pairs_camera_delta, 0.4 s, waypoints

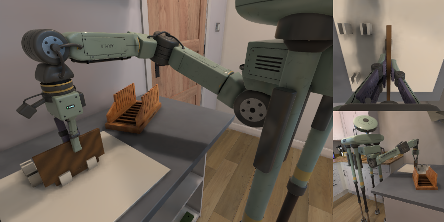R -246 89 468, 2 91 42, 77 26 -58, 7. Base. Camera 379, -2 -90 -42

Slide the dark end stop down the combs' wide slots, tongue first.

position x=+1 y=-40 z=-11 rotation rx=+0.0 ry=+0.0 rz=+0.1 grip=-6 | base forward=+0 left=+0 turn_left=+0.0
